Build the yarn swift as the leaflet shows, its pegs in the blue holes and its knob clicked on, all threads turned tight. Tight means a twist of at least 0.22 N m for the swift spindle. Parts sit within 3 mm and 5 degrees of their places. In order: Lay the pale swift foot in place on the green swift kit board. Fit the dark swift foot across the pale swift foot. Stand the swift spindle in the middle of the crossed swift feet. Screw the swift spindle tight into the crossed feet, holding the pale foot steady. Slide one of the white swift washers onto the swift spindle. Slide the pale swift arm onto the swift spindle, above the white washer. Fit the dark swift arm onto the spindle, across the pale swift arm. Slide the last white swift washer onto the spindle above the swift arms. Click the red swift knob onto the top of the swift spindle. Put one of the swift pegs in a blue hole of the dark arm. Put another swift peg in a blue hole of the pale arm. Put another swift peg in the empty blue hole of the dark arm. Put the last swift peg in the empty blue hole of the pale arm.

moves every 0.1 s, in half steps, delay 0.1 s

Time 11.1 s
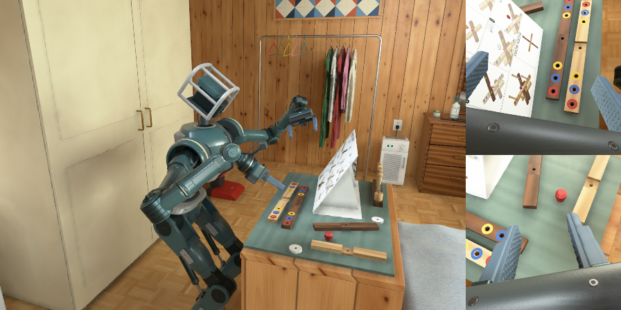C518 R549628534581559502512486402049e441631512 L583608657496554416411536528110e553634743

R580562456509532495500
R580564456510532498500
R580562456510534498500
R579562458508534497500
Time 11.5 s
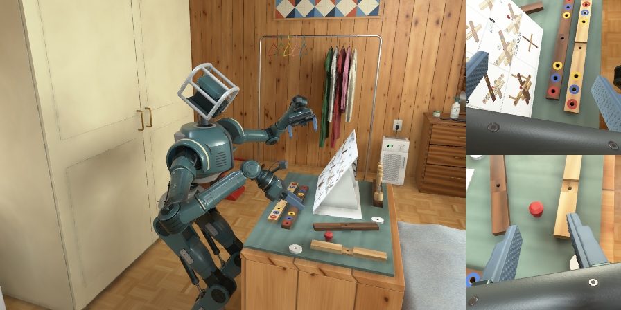C518 R567642525581557486488494401049e457644515 L583608657496554416411536528110e553634743

R574560460508532497500
R567556461508528497500
R553544468505522498500
R535528478503516499500
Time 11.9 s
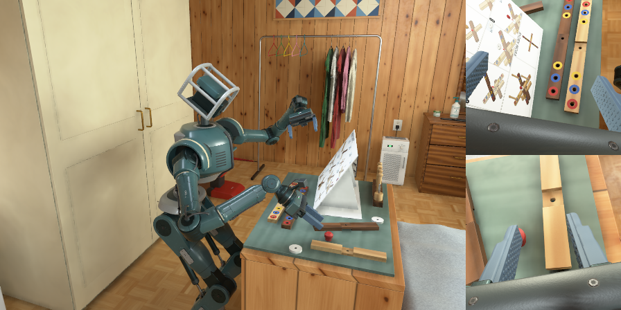C518 R579652518578557476471499404049e470653520 L583608657496554416411536528110e553634743

R521514487503510499500
R507506494
hold
hold
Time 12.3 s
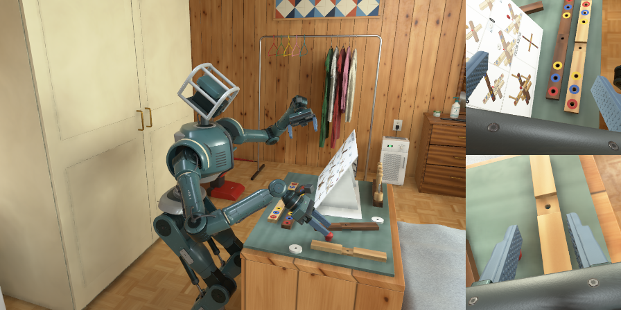C518 R582654517577557473467500406049e472654521 L583608657496554416411536528110e553634743

R500500500
R503512497
R507528494
R509542493500502500500
R509548493
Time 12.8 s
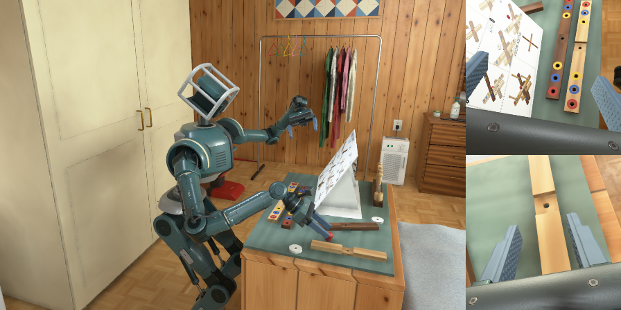C518 R583658516577557473467500406049e472656522 L583608657496554416411536528110e553634743

R507542494
R503532497
R503524499
R502520501
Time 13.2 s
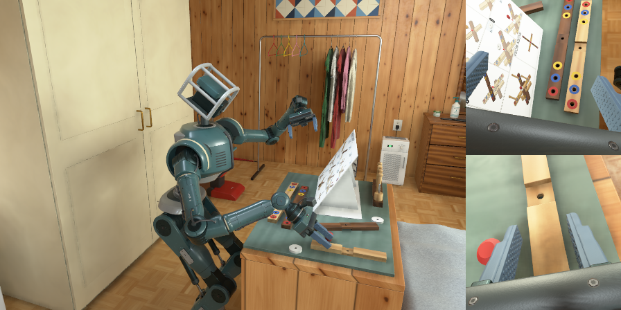C518 R584666515577557472466500406049e471659524 L583608657496554416411536528110e553634743

R500512500
hold
hold
R500500500
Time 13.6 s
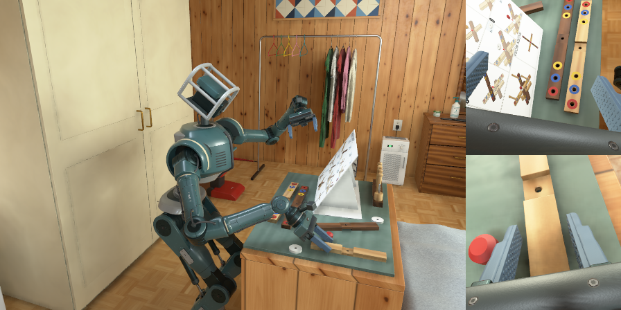C518 R584669515577557472466500406049e470659524 L583608657496554416411536528110e553634743

R500500500500500500460
R500500500500500500460
R500500500500500500460
R500500500500500500461
hold
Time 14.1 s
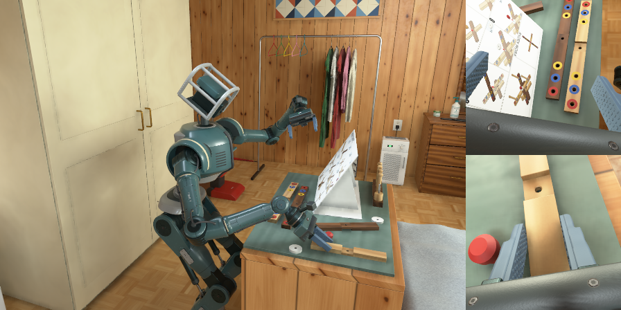C518 R584669515577557472466500406035e470659524 L583608657496554416411536528110e553634743

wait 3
R500484500
R500468500
R503460499500496500500
R506468501500492500500
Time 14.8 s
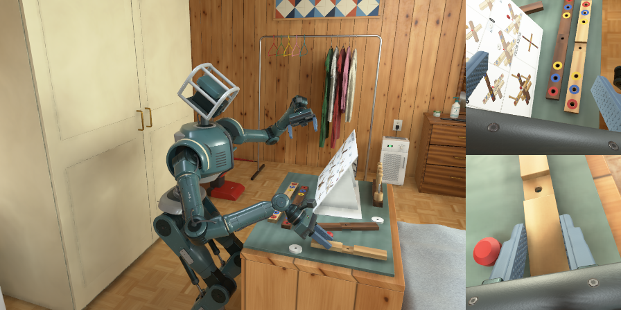C518 R584664515577558473466500406035e472657523 L583608657496554416411536528110e553634743

R512480497498484499500
R517490496498476499500
R519494495500470500500
R522494494501466498500
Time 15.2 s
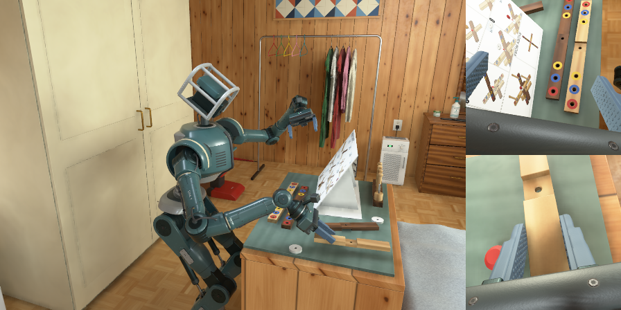C518 R587661514580558484480499402035e473654521 L583608657496554416411536528110e553634743

R522494494501464498500
R524494495500464500500
R523494497500464500500
R521494496500464500500
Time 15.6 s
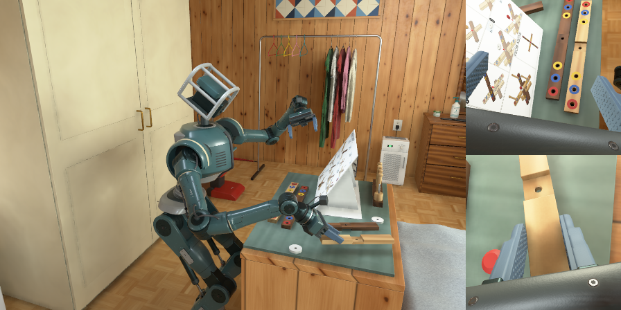C518 R592659513581558506508500400035e478650521 L583608657496554416411536528110e553634743

R521494496500464500500
R519494497498466499500
R516496498499472497500
R512500498501478498500
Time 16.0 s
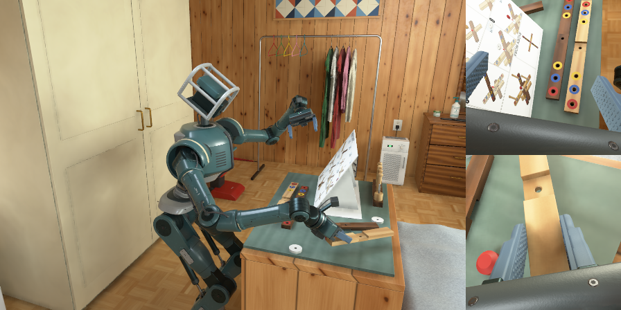C518 R597658512577558528534500406035e488646524 L583608657496554416411536528110e553634743

R507518499500486500500
R503534499498492499500
R501538498
R501532498
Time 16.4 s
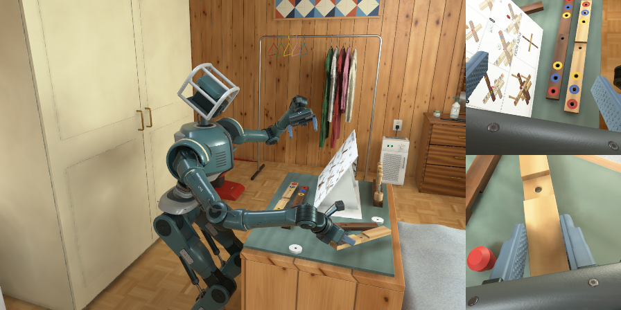C518 R598664512574557535543500410035e491646526 L583608657496554416411536528110e553634743

R500526500
R499520502
hold
R500502500
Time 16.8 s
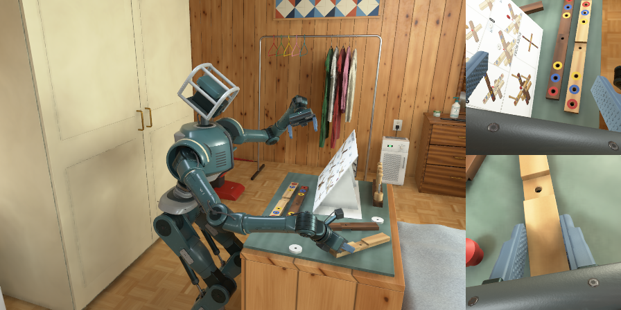C518 R598669512574557535542500409035e491648526 L583608657496554416411536528110e553634743

hold
hold
R500500500502500501512
hold
hold
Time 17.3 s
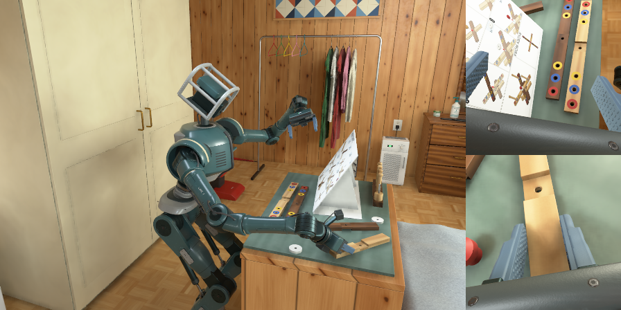C518 R598669512574557535543500410043e491648526 L583608657496554416411536528110e553634743

R500500500
hold
hold
R498490499
R496480498
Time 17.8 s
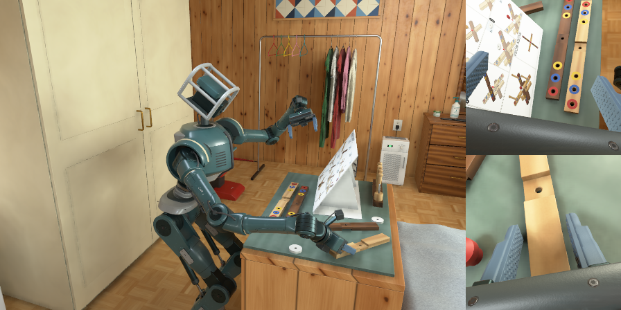C518 R598668512574557535542501409047e491648526 L583608657496554416411536528110e553634743

R494468498
R494462498
R495466496
R496478498
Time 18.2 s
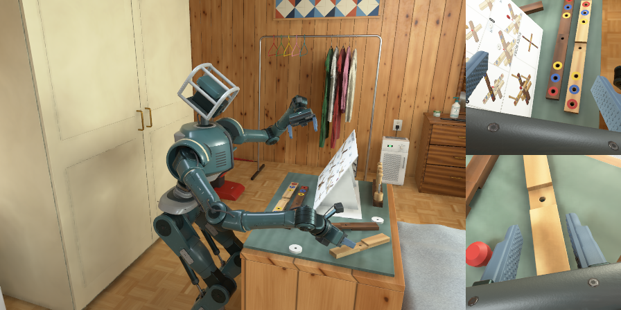C518 R597661511574557535542500409047e491645525 L583608657496554416411536528110e553634743

R498490499
R500496500
hold
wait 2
Re494484489
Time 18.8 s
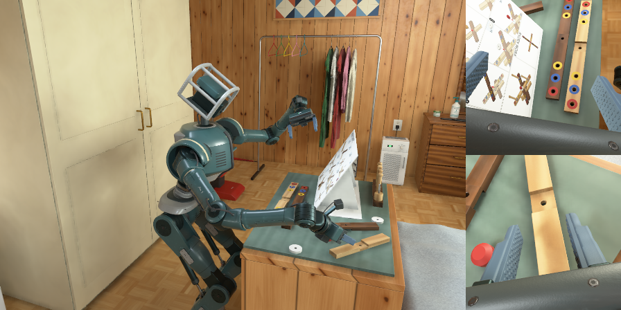C518 R597659511574557535543500409047e490644524 L583608657496554416411536528110e553634743

Re487476484
Re486472483
Re489472484
Re488472486
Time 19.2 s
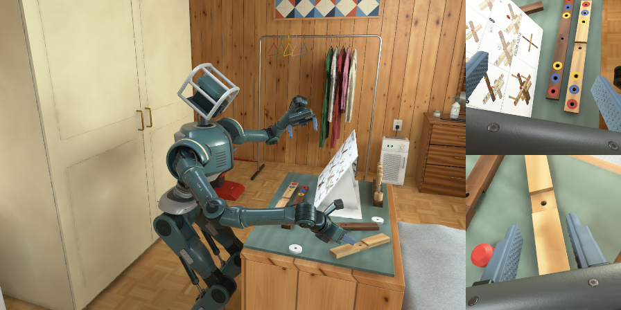C518 R597659512574557535543500410047e488638521 L583608657496554416411536528110e553634743

R498502499e493472486
Re494472489
Re493472491
R500500500e497472492
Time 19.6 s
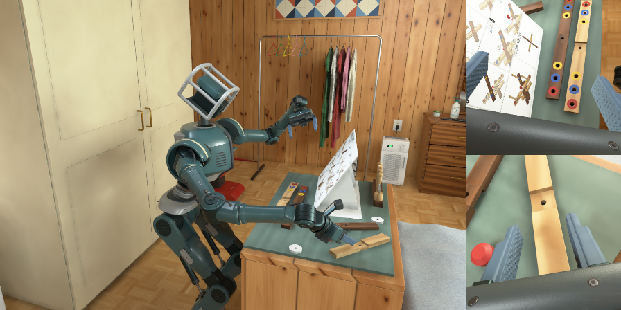C518 R597659512574557535543500410047e486632518 L583608657496554416411536528110e553634743

R499500497e496476494
Re499490497
hold
hold
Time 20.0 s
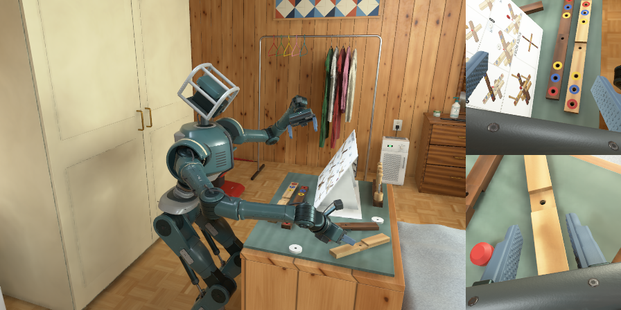C518 R597659511574557535543500410047e486630518 L583608657496554416411536528110e553634743

hold
R499498513499502502503
R500496526498506504500
R499492543498514506500
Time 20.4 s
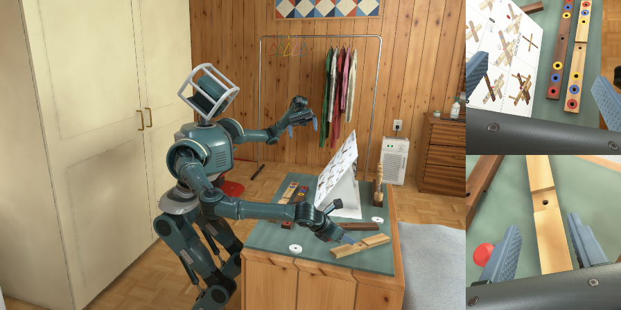C518 R597659514574558533541500409050e484629517 L583608657496554416411536528110e553634743

R501492559498518506500
R500490572497522507500
R500492581498526510500
R499494584499530508500
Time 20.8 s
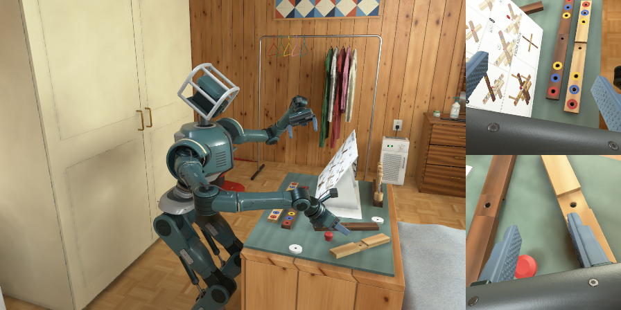C518 R597657532575564518523500403050e480623515 L583608657496554416411536528110e553634743

R499500584499530508500
R499502574499526508500
R501504559499522506500
R500504546500516504500
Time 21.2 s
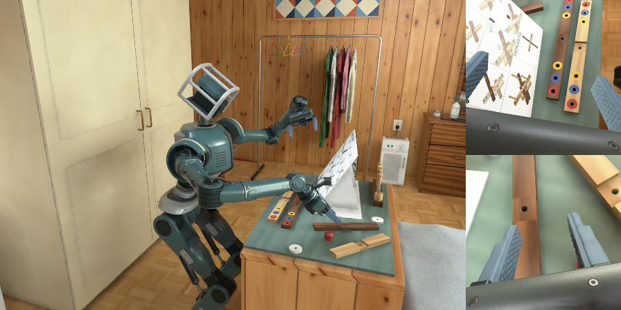C518 R596657546574567505506500400050e486620517 L583608657496554416411536528110e553634743

R501502529499510502500
R501502513499506502500
hold
R500500500
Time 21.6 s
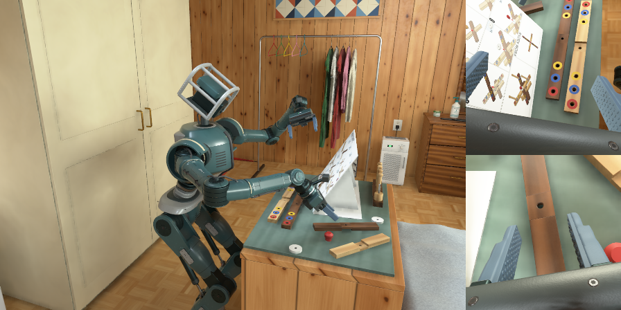C518 R596658550573569500501500400050e488620518 L583608657496554416411536528110e553634743

hold
R502502501
R506510501
R510522502
R514532504
